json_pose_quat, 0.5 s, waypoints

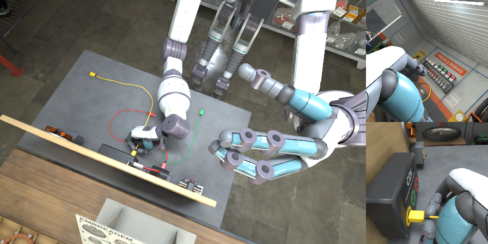R 847 -96 45, 56 -3 -83, -5 -100 0, 0, tips 23 43 133, 27 70 134, 9 55 83. L 789 142 707, 9 -99 6, -95 -10 -30, 119, tips 21 13 152, 30 -130 154, 6 -130 154. Camera 933 110 935, -33 -9 -94, -48 87 8
{"right": {"position": [0.847, -0.096, 0.045], "rotation": [0.008, 0.956, -0.024, 0.293], "gripper": 0.000, "thumb": [0.023, 0.043, 0.133], "index": [0.027, 0.070, 0.134], "middle": [0.009, 0.055, 0.083]}, "left": {"position": [0.789, 0.142, 0.707], "rotation": [0.404, 0.430, -0.535, 0.604], "gripper": 0.119, "thumb": [0.021, 0.013, 0.152], "index": [0.030, -0.130, 0.154], "middle": [0.006, -0.130, 0.154]}}

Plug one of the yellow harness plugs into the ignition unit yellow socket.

{"right": {"position": [0.849, -0.095, 0.045], "rotation": [0.009, 0.956, -0.024, 0.293], "gripper": 0.012, "thumb": [0.024, 0.035, 0.133], "index": [0.026, 0.081, 0.135], "middle": [0.009, 0.055, 0.093]}, "left": {"position": [0.790, 0.142, 0.706]}}
